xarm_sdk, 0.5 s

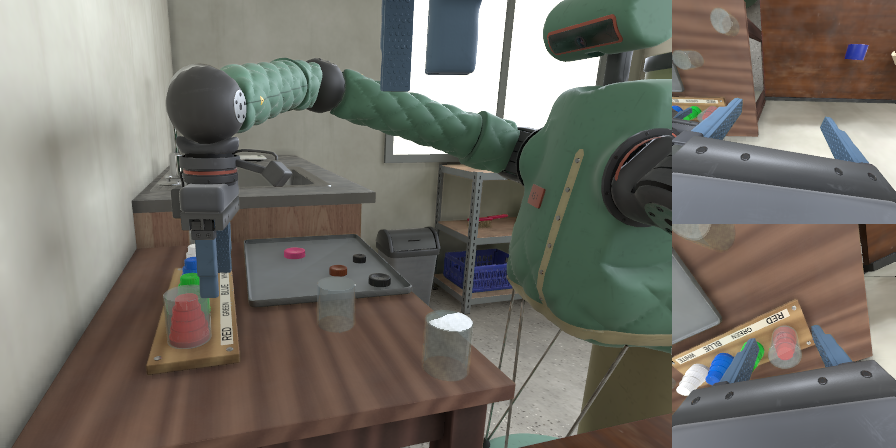R 739 262 108, 0 0 -100, 0 100 0, 75. L 559 522 334, 0 0 -100, 0 100 0, 110. Camera 622 776 301, -7 -97 -24, -100 6 1
right.set_servo_cartesian([739.4, 262.3, 107.7, -180.0, 0.1, 180.0])
right.set_gripper_position(576)
left.set_servo_cartesian([558.7, 522.0, 333.8, -179.9, -0.1, 180.0])
left.set_gripper_position(850)

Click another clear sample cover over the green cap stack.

right.set_servo_cartesian([614.1, 286.2, 112.1, -180.0, -0.1, 180.0])
left.set_servo_cartesian([558.4, 521.9, 334.0, -179.9, -0.1, 180.0])
